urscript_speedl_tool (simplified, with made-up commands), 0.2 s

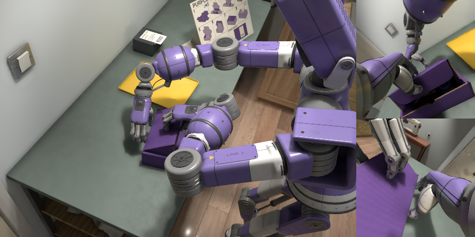R -42 922 740, 16 99 -5, -28 0 -96, 67, tips 12 7 124, 20 89 126, 4 90 125, -12 91 122. L 58 860 725, -29 96 6, 93 29 -21, 34, tips 15 -22 125, 21 -72 125, 4 -72 125, -13 -72 122. Base. Camera 994, 6 75 66, 100 -8 0

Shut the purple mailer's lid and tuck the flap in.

right: speedl(in_tool([0.000, 0.000, 0.000, 0.00, 0.00, 0.00]), a=5)
right: rq_move(67)
right: set_thumb([0.000, 0.000, 0.000])
right: set_index([0.000, 0.000, 0.000])
right: set_middle([0.000, 0.000, 0.000])
right: set_ring([0.000, 0.000, 0.000])
left: speedl(in_tool([-0.001, 0.038, 0.035, 0.23, 0.01, -0.03]), a=5)
left: rq_move(206)
left: set_thumb([0.000, -0.005, -0.001])
left: set_index([0.000, 0.000, 0.000])
left: set_middle([0.000, 0.000, 0.000])
left: set_ring([0.000, 0.000, 0.000])
set_base([0.000, 0.000, 0.00])
